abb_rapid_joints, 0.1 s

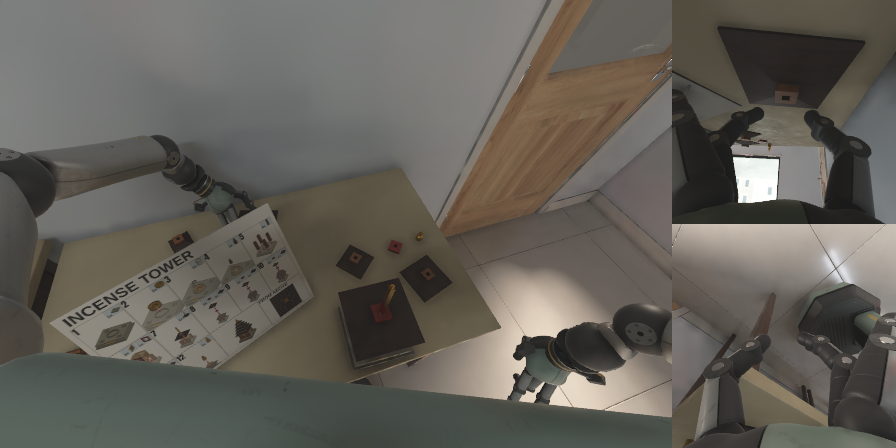R joints 65 85 -115 120 -45 -24 -50, 263 -420 5, 0 1 -100, -96 28 0, 30, tips 0 -25 145, 23 101 131, 0 23 146, -23 100 131. L joints 78 45 -114 59 -41 39 -59, 603 316 58, 4 -55 -84, 100 10 -1, 47, tips 0 33 145, 23 -103 129, 0 -31 146, -23 -103 129. Torso joints 805. Base. Camera 126 6 741, 57 5 -82, 9 -100 0
T_ROB_R: MoveAbsJ [65.4,85.5,-115.4,119.6,-44.5,-23.7,-49.5], vmax, fine, tool0;
T_ROB_R: g_MoveTo 29.6;
T_ROB_R: Set_thumb [0.0,-24.6,144.7];
T_ROB_R: Set_index [23.0,100.7,131.0];
T_ROB_R: Set_middle [0.0,22.7,146.2];
T_ROB_R: Set_ring [-23.0,100.3,131.3];
T_ROB_L: MoveAbsJ [78.3,45.5,-114.5,59.4,-41.3,38.7,-59.4], vmax, fine, tool0;
T_ROB_L: g_MoveTo 46.9;
T_ROB_L: Set_thumb [0.0,33.4,145.2];
T_ROB_L: Set_index [23.0,-102.5,129.3];
T_ROB_L: Set_middle [0.0,-31.3,146.4];
T_ROB_L: Set_ring [-23.0,-102.6,129.0];
Set_torso [805.1];
Set_base [0.0,0.0,0.0];

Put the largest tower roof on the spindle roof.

T_ROB_R: MoveAbsJ [65.4,85.4,-115.4,119.5,-44.6,-23.6,-49.5], vmax, fine, tool0;
T_ROB_R: g_MoveTo 29.2;
T_ROB_R: Set_thumb [0.0,-24.3,144.7];
T_ROB_R: Set_index [23.0,102.9,128.8];
T_ROB_R: Set_middle [0.0,23.2,146.4];
T_ROB_R: Set_ring [-23.0,103.5,128.1];
T_ROB_L: MoveAbsJ [76.9,44.4,-114.5,57.5,-40.4,39.2,-59.7], vmax, fine, tool0;
T_ROB_L: g_MoveTo 43.3;
T_ROB_L: Set_thumb [0.0,29.4,145.2];
T_ROB_L: Set_index [23.0,-102.5,129.4];
T_ROB_L: Set_middle [0.0,-28.3,146.4];
T_ROB_L: Set_ring [-23.0,-101.7,129.5];
Set_base [0.0,0.2,0.0];
